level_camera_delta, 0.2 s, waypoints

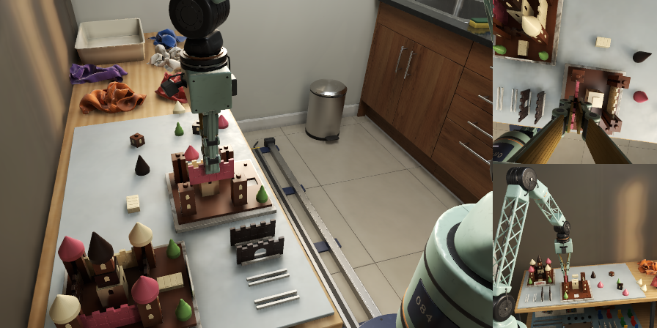R -80 511 692, 0 100 0, -28 0 96, 5. Base. Camera 1454, 0 60 80, 100 0 0

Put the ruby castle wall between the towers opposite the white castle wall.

R500505500500500500501 B500500500
